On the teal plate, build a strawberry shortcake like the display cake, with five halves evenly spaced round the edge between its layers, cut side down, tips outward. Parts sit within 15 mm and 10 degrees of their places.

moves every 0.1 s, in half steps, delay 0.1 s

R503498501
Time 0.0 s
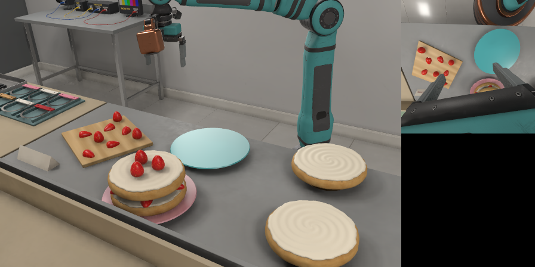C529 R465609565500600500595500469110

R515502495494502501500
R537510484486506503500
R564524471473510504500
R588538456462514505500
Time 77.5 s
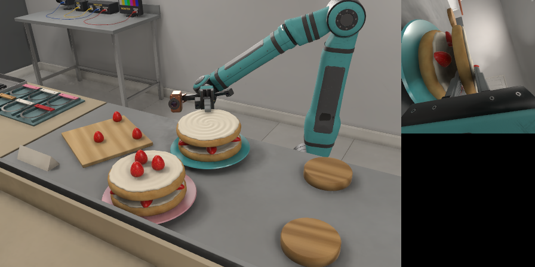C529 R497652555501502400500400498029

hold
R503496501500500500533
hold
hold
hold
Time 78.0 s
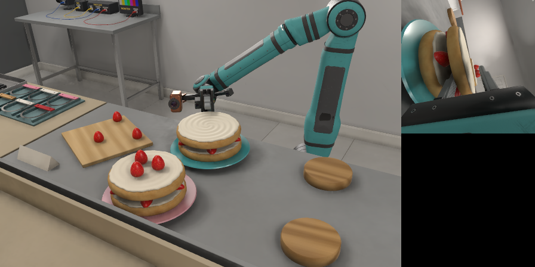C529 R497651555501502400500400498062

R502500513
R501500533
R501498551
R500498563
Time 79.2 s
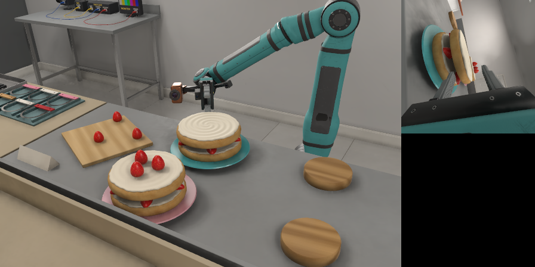C529 R497650571501502400500400498062

R491476500501502506482
R479458497504506512500
R454460494509514522500
R436478492513520531500
R421494490516524537500
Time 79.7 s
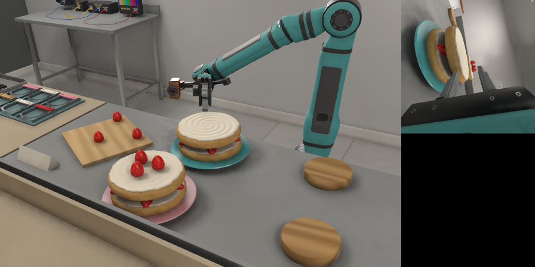C529 R493645570497505400507400495044

R414504489520524539500
R410508489522524540500
R408510490525524541500
R406510491527524540500
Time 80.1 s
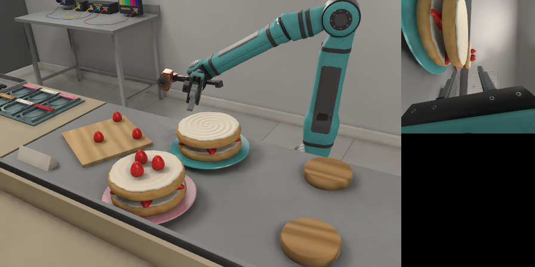C529 R479646568483513402526405483044

R406510491529524539500
R406512491530524539500
R403512490530522539500
R403512490533522535500
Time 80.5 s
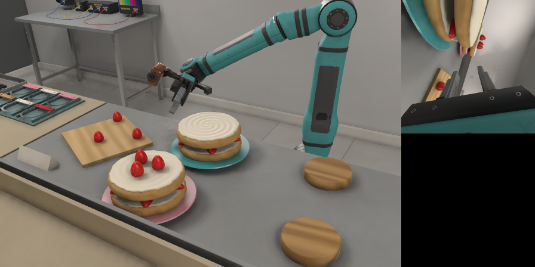C529 R464648566467523408542416465044

R402512491535520534500
R402510491537520533500
R400512492538518532500
R400512492540518531500
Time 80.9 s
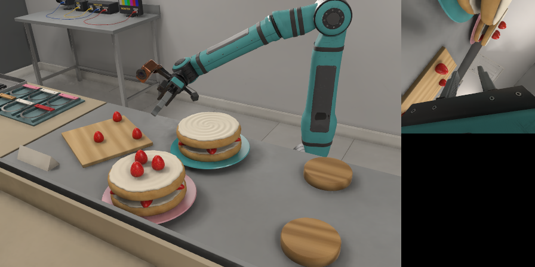C529 R449650565453532417551433446044

R398512493543516528500
R398512493545516527500
R396512493546514524500
R395512492546514522500
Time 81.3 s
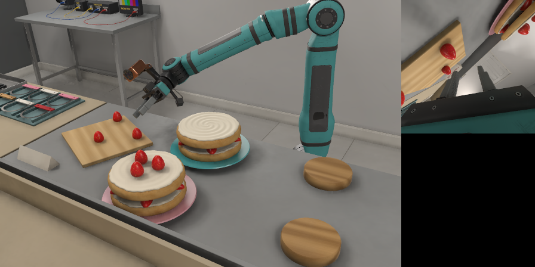C529 R432652563442541430554456429044

R393512491547512519500
R391512492549510518500
R391512492550510515500
R402520491544508512500
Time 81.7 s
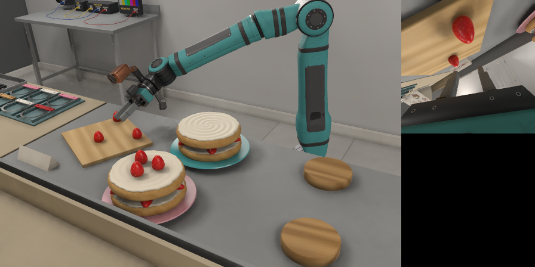C529 R415655562433551446553481417044

R417526490536506509500
R445524492
hold
hold
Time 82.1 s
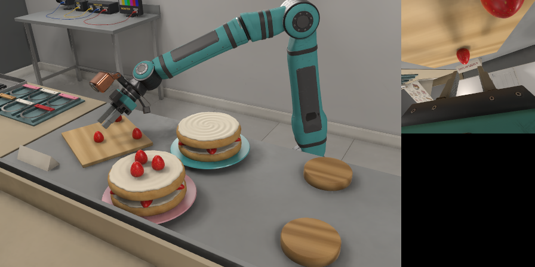C529 R403659561430557458551499414044

hold
hold
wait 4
R505496502
hold
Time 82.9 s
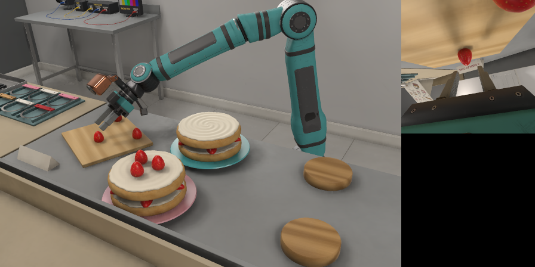C529 R402659560429557458551500414044

hold
hold
hold
R496512497502500499500
R490528494
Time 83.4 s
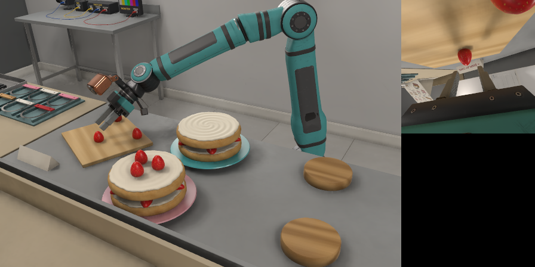C529 R402660560429557458551500414044

R484544490
R482550491
R487546493
R494536496
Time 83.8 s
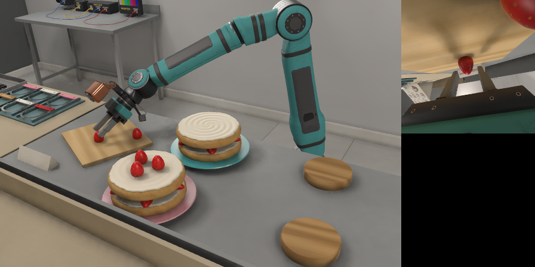C529 R399667559430558459551500414044

R500524500
hold
hold
hold
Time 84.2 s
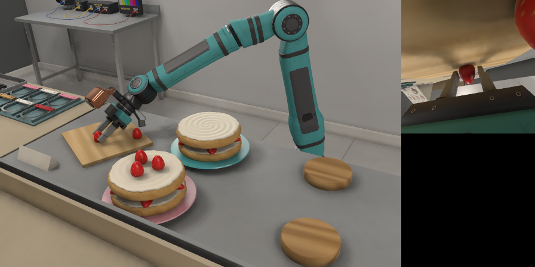C529 R399670559430558459551500414044

hold
R501498502500500500497
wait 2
R503496501
hold
R503496501500500500497
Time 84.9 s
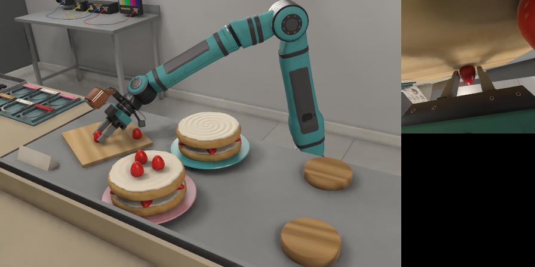C529 R399671559430558459551500414041

hold
R503496501500500500497
hold
R503496501500500500497
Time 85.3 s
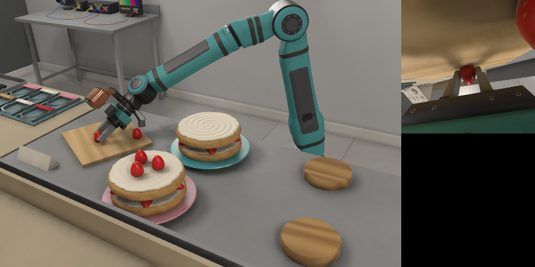C529 R399670559430558459551500414035

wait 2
R501494502
R501480502
R503464501
R503452501
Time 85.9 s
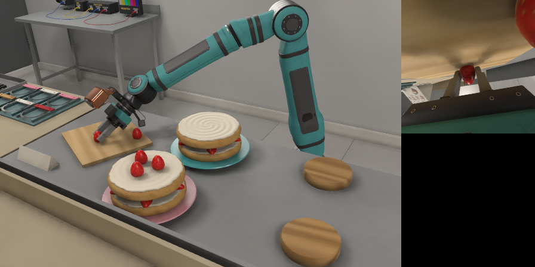C529 R399669559430558459551500414034

R503452501
R501464502
R503478501
R503488501
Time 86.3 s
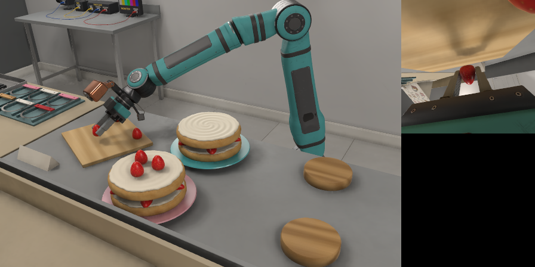C529 R399663559430558459551500414034

hold
hold
hold
R524478495
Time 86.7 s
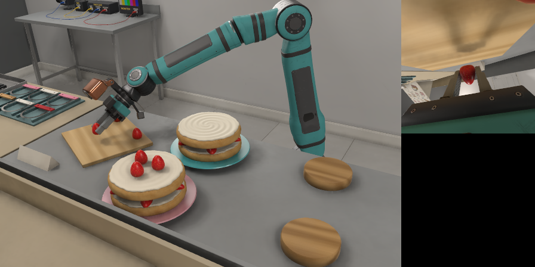C529 R399662559430558459551500414034

R549458487
R582436477
R608428471
R624426465
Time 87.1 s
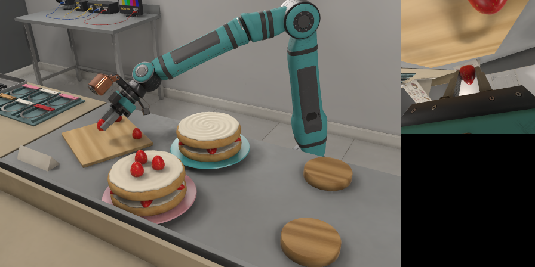C529 R409655556430558459551500414034

R632430464
R635436462500498500500
R639442460
R643448460
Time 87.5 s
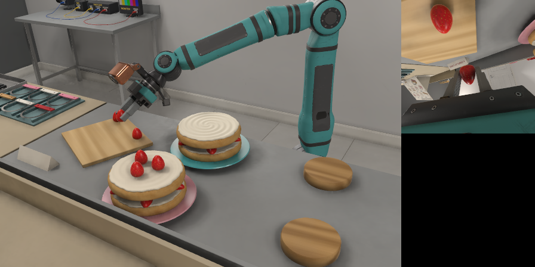C529 R429645549430558459551500414034

R645454459500498500500
R647462458
R647470458
R649480459500498500500
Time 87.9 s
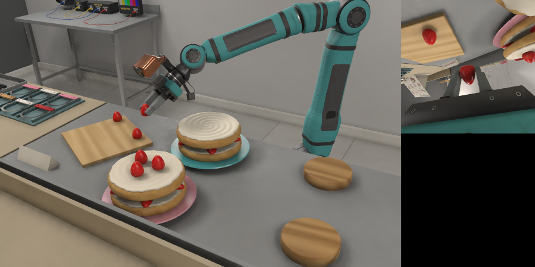C529 R451639542430558459551501414034

R651486458
R651492458
R649502457499498498500
R641518461
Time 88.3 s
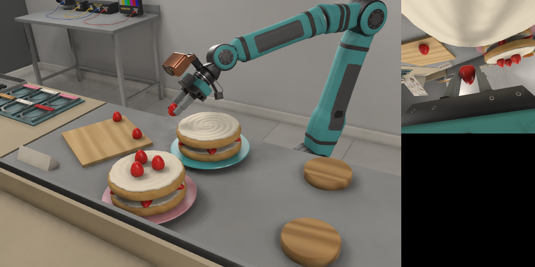C529 R475638536430558458552501414034

R625534465
R590548475
R552554488
R522544496
